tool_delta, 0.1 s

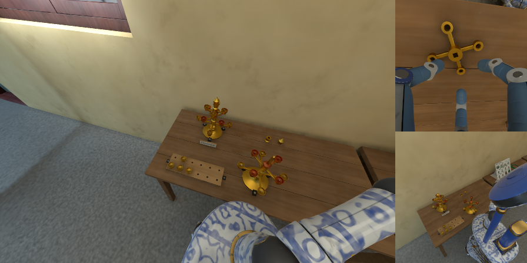R 763 728 106, -10 99 8, -74 -13 66, 58, tips 0 -37 147, 32 18 147, -32 18 146. Base. Camera 829, 0 77 63, 100 0 0

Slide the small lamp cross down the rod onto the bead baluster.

R500478515501499501501t500500500i500500500m500500500 B500500500
